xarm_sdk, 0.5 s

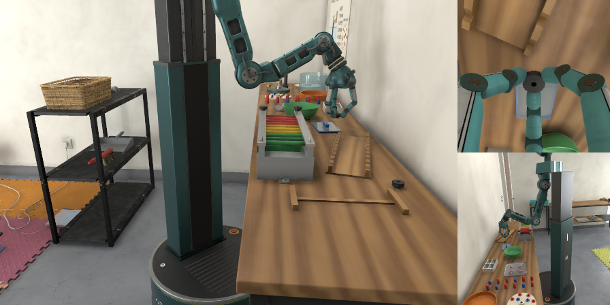R 345 306 82, 0 1 -100, -91 -41 0, 21, tips 0 -19 152, 16 9 152, -17 10 152. Base. Camera 1011 -737 355, -73 60 -33, 64 77 -1
arm.set_servo_cartesian([345.2, 305.6, 81.7, 180.0, 0.5, -65.9])
arm.set_gripper_position(122)
arm.move_thumb(0.0, -18.6, 151.8)
arm.move_index(16.3, 9.4, 151.7)
arm.move_middle(-16.5, 9.6, 151.8)
base.move(0.0, 0.0, 0.0)

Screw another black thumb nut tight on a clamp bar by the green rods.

arm.set_servo_cartesian([405.9, 172.5, 108.2, 179.8, 0.0, -82.5])
arm.set_gripper_position(36)
arm.move_thumb(0.0, -9.4, 147.8)
arm.move_index(5.0, 2.6, 146.1)
arm.move_middle(-4.4, 2.2, 145.5)
base.move(-0.1, 0.0, 0.0)
